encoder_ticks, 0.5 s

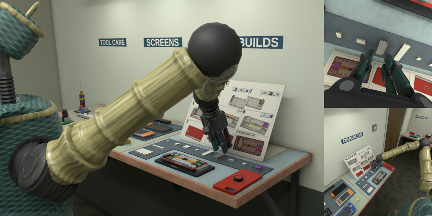R joints 143 42 37 117 -82 -51 59, 733 -224 50, 40 3 -92, -6 100 0, 30. Torso joints 443. Camera -222 -1063 494, 61 76 -23, 77 -63 -4
3676,2526,2469,3384,1111,1467,2719,30,443

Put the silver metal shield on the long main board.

3675,2524,2466,3387,1105,1471,2725,30,443
